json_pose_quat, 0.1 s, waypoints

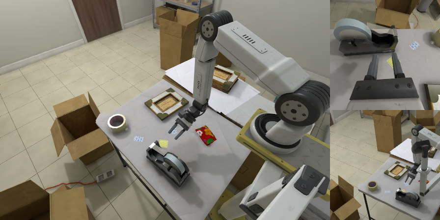R 414 115 121, 8 86 -51, 99 1 17, 31. Camera 165 425 763, 46 -46 -76, -71 -70 0
{"arm": {"position": [0.414, 0.115, 0.121], "rotation": [0.296, -0.582, -0.644, -0.398], "gripper": 0.031}}

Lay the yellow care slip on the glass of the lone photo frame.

{"arm": {"position": [0.425, 0.103, 0.076], "rotation": [0.229, -0.770, -0.432, -0.411]}}
